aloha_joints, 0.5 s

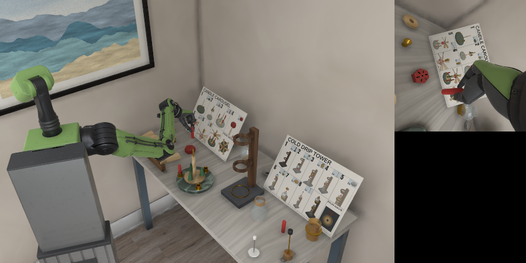R joints 30 43 74 -82 14, 520 -599 942, -29 -37 -88, 78 -62 0, 5, tips 15 32 125, 16 59 126, 7 45 62, -10 43 56. Torso joints 718. Base. Camera -1152 -277 2052, 81 -17 -55, -23 -97 -4
[0.518, 0.744, 1.289, -1.433, 0.251, 0.05, 0.015, 0.032, 0.125, 0.016, 0.059, 0.126, 0.007, 0.045, 0.062, -0.010, 0.043, 0.056, 0.718, 0.000, 0.000, 0.000]

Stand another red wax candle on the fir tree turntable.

[0.470, 0.773, 1.321, -1.472, 0.328, 0.00, 0.016, 0.040, 0.122, 0.017, 0.051, 0.123, 0.007, 0.045, 0.062, -0.010, 0.043, 0.056, 0.717, 0.000, 0.000, 0.000]
